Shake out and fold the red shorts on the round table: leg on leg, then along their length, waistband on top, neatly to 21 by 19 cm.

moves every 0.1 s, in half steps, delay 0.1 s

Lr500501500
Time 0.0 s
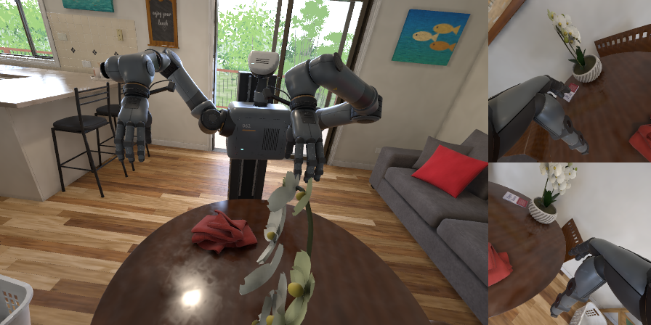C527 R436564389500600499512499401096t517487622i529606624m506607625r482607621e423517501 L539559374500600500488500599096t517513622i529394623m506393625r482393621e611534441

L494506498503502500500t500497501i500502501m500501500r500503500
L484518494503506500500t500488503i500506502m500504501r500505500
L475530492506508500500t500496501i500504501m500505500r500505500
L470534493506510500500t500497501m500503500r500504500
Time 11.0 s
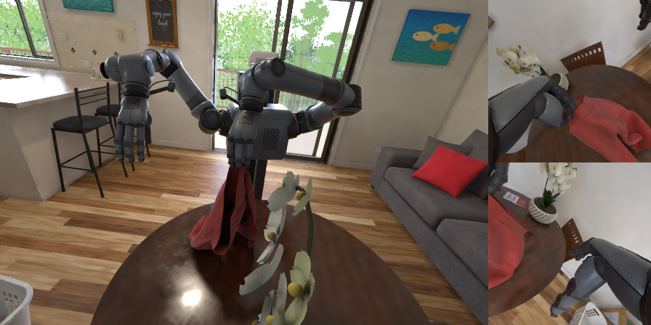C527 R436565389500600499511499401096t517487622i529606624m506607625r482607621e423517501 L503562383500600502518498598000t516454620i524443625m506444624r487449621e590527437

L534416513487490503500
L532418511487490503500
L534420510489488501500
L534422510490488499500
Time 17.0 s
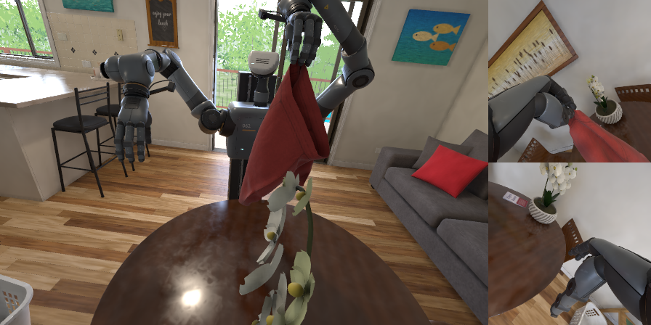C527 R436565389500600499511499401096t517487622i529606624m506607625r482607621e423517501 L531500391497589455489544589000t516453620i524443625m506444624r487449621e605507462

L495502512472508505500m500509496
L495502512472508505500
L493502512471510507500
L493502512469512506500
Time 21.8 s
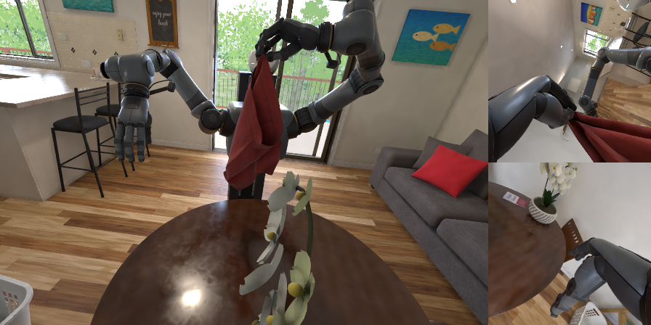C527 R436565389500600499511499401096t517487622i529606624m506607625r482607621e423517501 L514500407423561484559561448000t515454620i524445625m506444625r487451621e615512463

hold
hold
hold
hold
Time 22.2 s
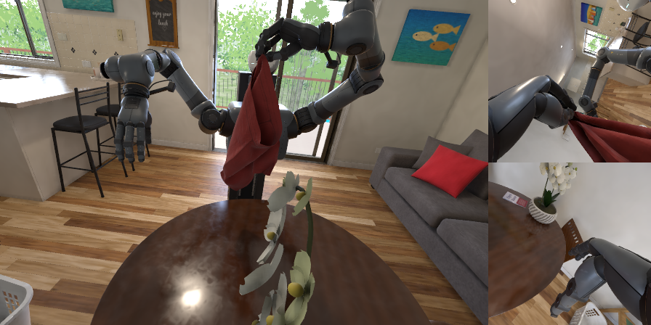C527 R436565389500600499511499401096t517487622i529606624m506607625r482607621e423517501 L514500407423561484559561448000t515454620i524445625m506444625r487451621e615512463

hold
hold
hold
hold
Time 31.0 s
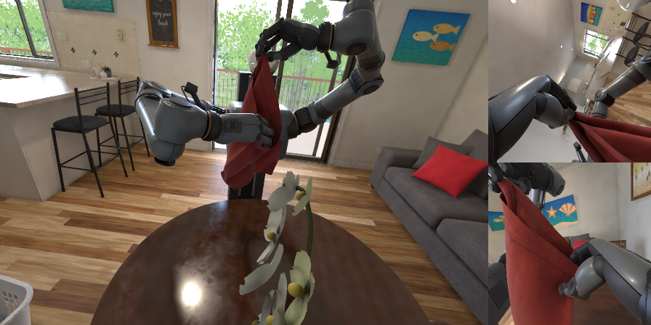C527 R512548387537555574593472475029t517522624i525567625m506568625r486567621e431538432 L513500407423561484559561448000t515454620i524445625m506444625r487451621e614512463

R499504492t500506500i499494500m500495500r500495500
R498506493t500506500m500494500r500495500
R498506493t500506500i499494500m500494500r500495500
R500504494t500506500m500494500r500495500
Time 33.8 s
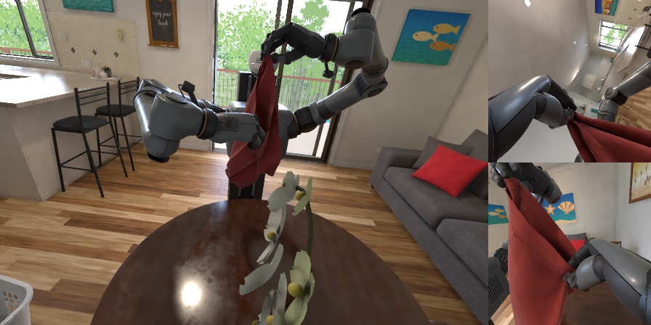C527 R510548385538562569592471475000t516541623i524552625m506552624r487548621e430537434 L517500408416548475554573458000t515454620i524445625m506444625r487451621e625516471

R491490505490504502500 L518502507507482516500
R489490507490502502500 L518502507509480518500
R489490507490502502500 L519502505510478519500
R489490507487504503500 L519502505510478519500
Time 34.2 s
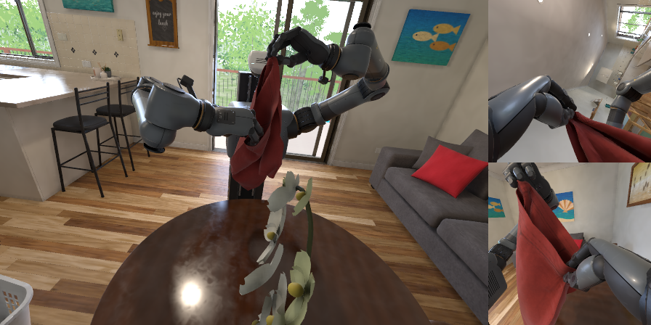C527 R508547386538567564592470475000t516541623i524552625m506552624r487548621e428536436 L520501409415540466550580468000t515454620i524445625m506444625r487451621e631519476

R488490505487504503500 L519502505512478520500
R486488507487504503500 L520504504513476519500
R488486508487504503500 L522506505514474517500
R486486507487504503500m500491495 L523506506516474516500
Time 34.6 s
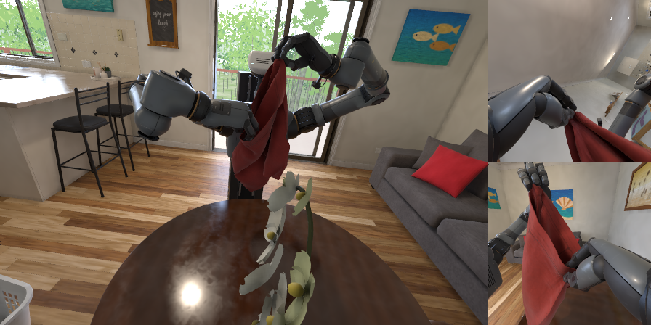C527 R506545387539573557592470475000t516541623i524552625m506552624r487548621e425535439 L525501409416531455542589484000t515454620i524445625m506444625r487451621e637525482

R485484508487504503500 L525506505518474515500
R485482508487504503500 L523506504520474514500
R487482510487504503500 L522506502518476513500
R485482508487504503500 L522508502519476511500
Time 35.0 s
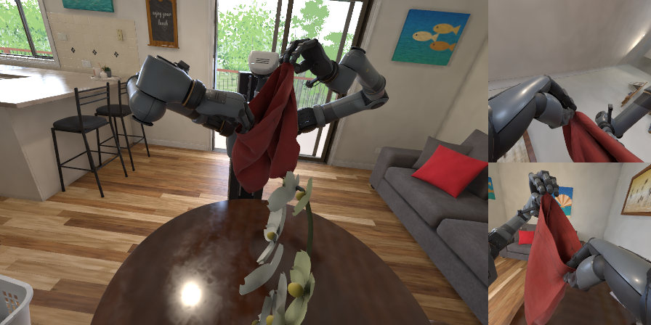C527 R503542388539578548592469476000t516541623i524552625m506552624r487548621e422533443 L530503410423529443533594504000t515454620i524445625m506444625r487451621e642530489

R485480511486504501500 L523510501521476510500e516534506
R485480511486504501500 L522510502522476508500e513526506
R487478513486504504500 L523510501523476506500
R487476513486504504500 L522508502522476505500
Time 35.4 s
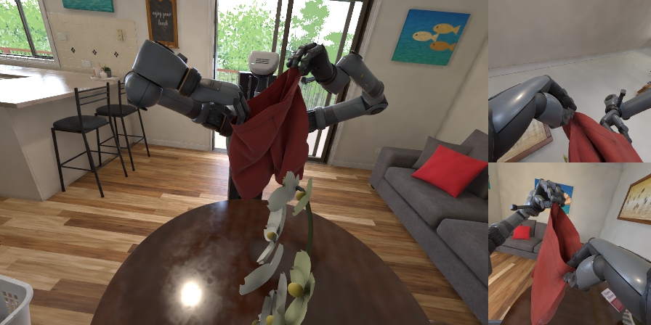C527 R500538390539583539592468476000t516541623i524552625m506552624r487548621e419533448 L535505409432533435524594523000t515454620i524445625m506445625r487451621e645536491

R487476513487504503500 L520510501522478502500
R488476514486504501500 L520510498523478501500
R490478512486504501500 L518510497524478499500
R490476512486504504500 L515510497524480496500t506476488
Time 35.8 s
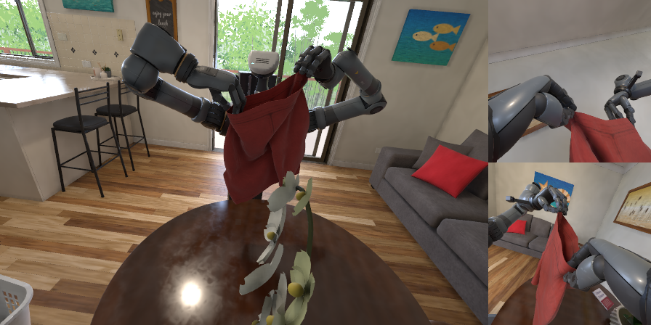C527 R497533392538588529592468476000t516542623i524552625m506552624r487548621e417532452 L540508409442543430516589542000t515453620i524445625m506445625r487451621e645536494

R493478512486504504500 L513510497522482495500
R494478513487504503500 L514510496521482494500
R494478513487504503500 L513510497521482491500
R495478512487504503500 L513508497522484490500t506476487i498521490
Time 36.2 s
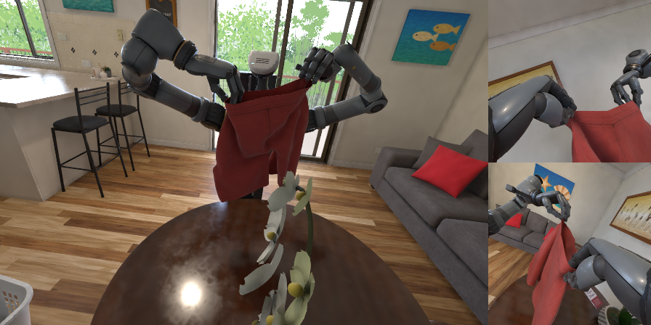C527 R495529394537591519592467477000t516542622i524552625m506552624r487548621e415531456 L544511408454556431511580559000t515453621i524445625m506444625r487451621e644534492

R497480510489504501500 L510508498520486488500
R497482510489502501500 L510508498520488488500
R497484510490502502500 L508508496519488487500
R497484510490504502500 L509506495519488487500
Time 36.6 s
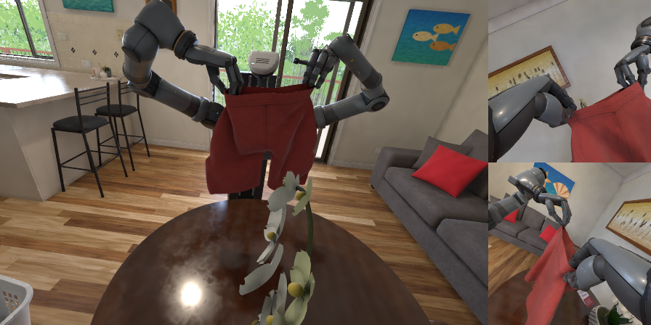C527 R495524397536593508592466478000t516542622i524552625m506552624r487548621e414531459 L547514408467571438510568573000t515453621i524445625m506444625r487451621e641530486

R497484510490504502500 L508506496517490486500
R498484509490502502500 L508506496517492486500
R498486509490502502500 L508504496517492486500
R496488507492502501500 L508504496514492486500m500511494
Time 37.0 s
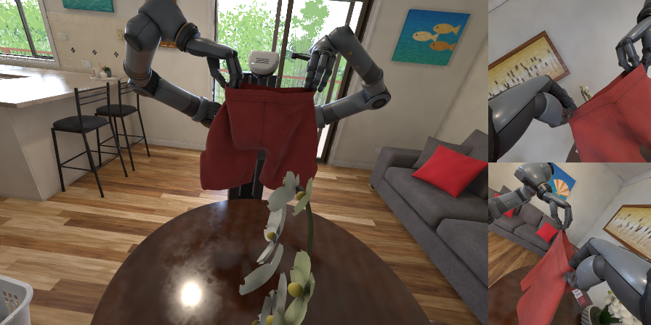C527 R495521398534594501592467478000t516542622i524553625m506552624r487548621e413531461 L548516408479582446511557582000t515452621i524445625m506444625r487451621e638527480

R496488507492502501500 L507504495513494487500
R498490506492502501500 L507504495513494487500
R498490506493502502500 L508504496513494487500
R496490505494502500500 L507502498510496488500
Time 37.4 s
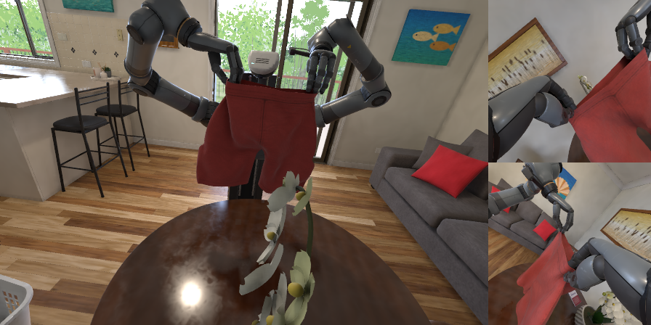C527 R495519400534594495592466478000t516543622i524553625m506553624r487548621e413531462 L549517407488588453512548587000t515452621i524444625m506444625r487451621e635524477

L507502498506498492500
Lr500501500
R496498499500500500500
hold
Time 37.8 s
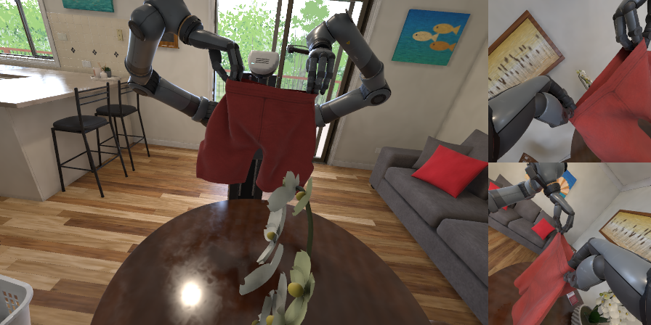C527 R495518400533594492591466478000t516543622i524553626m506553624r487548621e412531463 L550517407493591458514542590000t515452621i524444625m506444625r487451621e633523474

hold
hold
hold
hold
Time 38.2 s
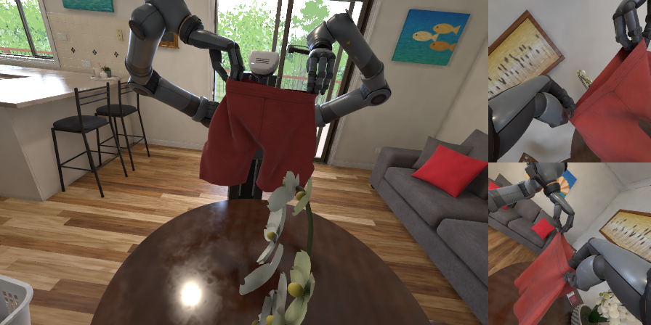C527 R495518400533594492592466478000t516543622i524553626m506553624r487548621e413531463 L550518407493591458514542590000t515452621i524444625m506444625r487452621e633523474

hold
hold
hold
hold
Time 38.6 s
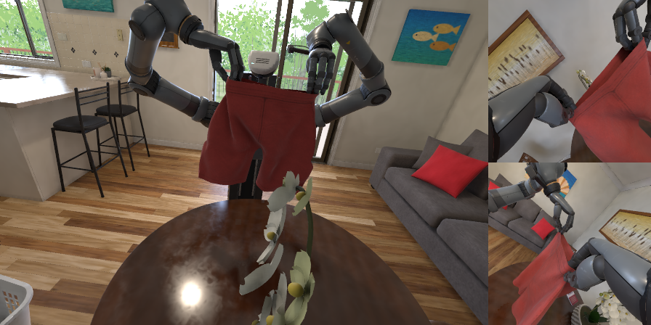C527 R495518400533594492592466478000t516543622i524553626m506553624r487548621e413531463 L550518407493591458514542590000t515452621i524444625m506444625r487452621e633523474

hold
hold
hold
hold
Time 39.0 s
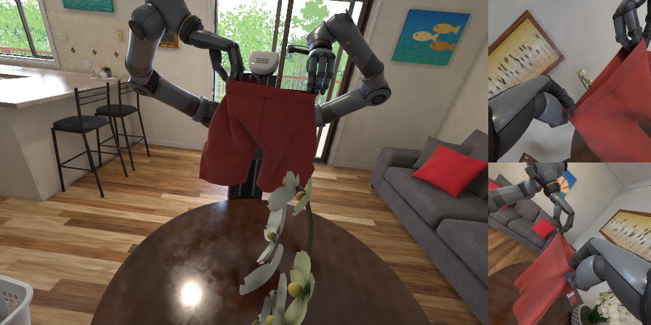C527 R495518400533594492592466478000t516543622i524553626m506553624r487548621e413531463 L550518407493591458514542590000t515452621i524444625m506444625r487452621e633523474

hold
hold
hold
hold
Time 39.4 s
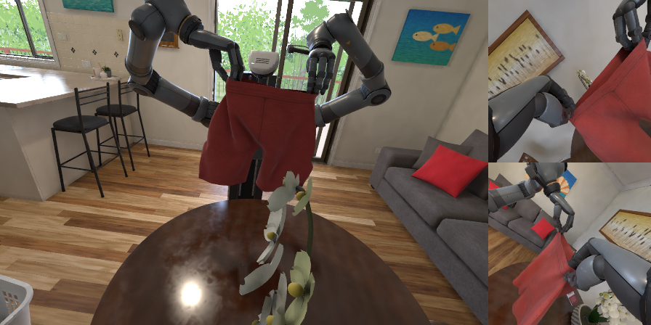C527 R495518400533594492592466478000t516543622i524553626m506553624r487548621e413531463 L550518407493591458514542590000t515452621i524444625m506444625r487452621e633523474

hold
hold
hold
hold
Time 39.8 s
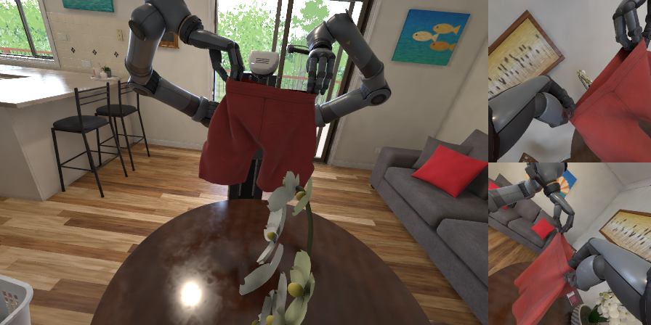C527 R495518400533594492592466478000t516543622i524553626m506553624r487548621e413531463 L550518407493591458514542590000t515452621i524444625m506444625r487452621e633523474

hold
hold
hold
hold
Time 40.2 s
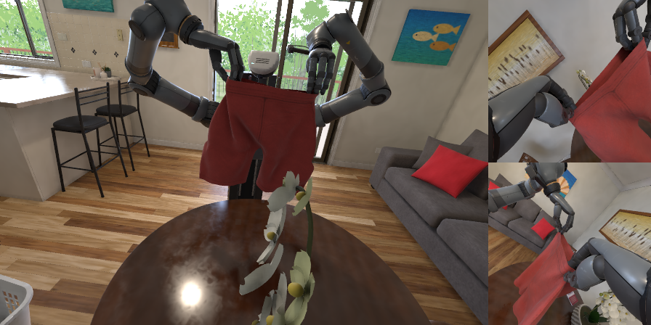C527 R495518400533594492592466478000t516543622i524553626m506553624r487548621e413531463 L550518407493591458514542590000t515452621i524444625m506444625r487452621e633523474

hold
hold
hold
R502494486502498504500 L503484481507496498500
R506486468502496510500 L501468462514492496500
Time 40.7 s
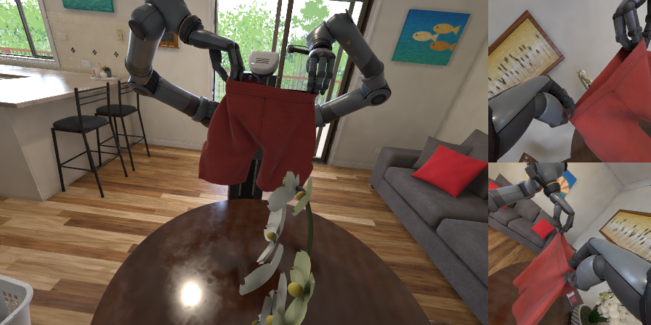C527 R495518400533594492592466478000t516543622i524553626m506553624r487548621e413531463 L550518407493591458514542590000t515452621i524444625m506444625r487452621e633523474

R508478441504496511500e548462455 L503454437518492497500e450470460
R507482435504496511500 L505460431517494499500
R501536496502496510500 L502524491514494499500
R493602567501498508500 L494596566511496499500
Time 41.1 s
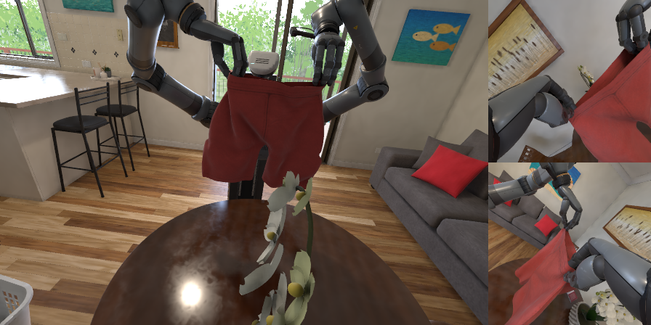C527 R496514390526596495594473480000t516543622i524553625m506553624r487548621e421524454 L550510397496595470510531595000t515452621i524444625m506444625r487452621e624518467

R486616598499498507500 L490614596508496499500
R493536536500498506500 L497534534508496499500
R504448451502498507500 L508448450510496498500
R515406401504498508500e584432424 L516406396511496499500
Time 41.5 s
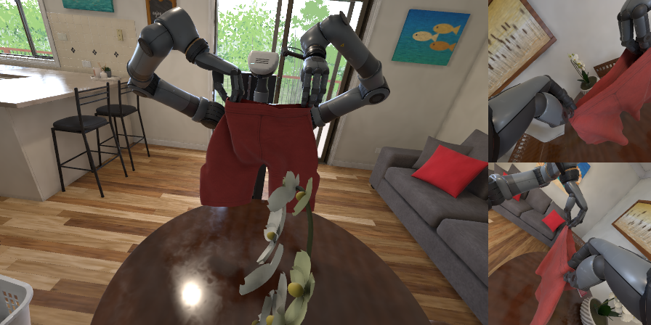C527 R495530403521598495596478481000t516543622i524553626m506553624r487548621e412532463 L548525410498597476508524597000t515452620i524444625m506444625r487452621e629521469

R515414408503498505500 L516416403510496501500
R502482486500498503500 L504482483
R489558563 L493556565e539514528
R483596601 L488594602e561524546
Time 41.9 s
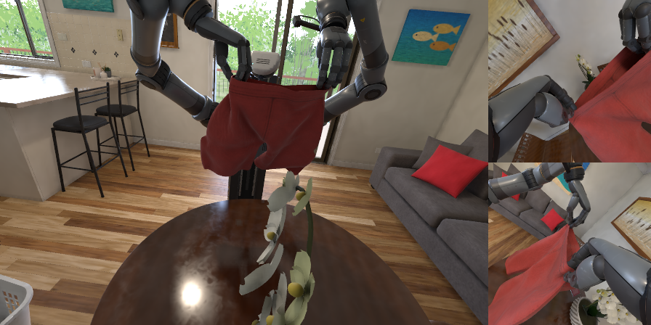C527 R497520390517598497597483482000t516543622i524553626m506553624r487548621e420525455 L550515396499599484506516598000t515452620i524444625m506444625r487452621e622518464

R488584583 L492584582e547522537
R499510504 L503510503e505502504
R508432428 L512432427e463482472
R512394395 L516394394e437470457
